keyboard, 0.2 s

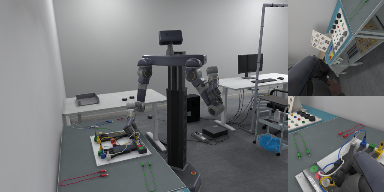R -81 608 1287, 45 80 -40, -65 -1 -76, 1, tips 14 34 125, 16 56 126, 7 45 64, -10 43 57, -22 41 52. L 446 377 1226, 44 76 -48, 74 0 67, 11, tips 15 -28 125, 15 -65 125, 6 -44 74, -10 -41 66, -21 -39 60. Base. Camera 1451, -1 25 97, 100 4 0

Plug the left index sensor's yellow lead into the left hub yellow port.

R> x1
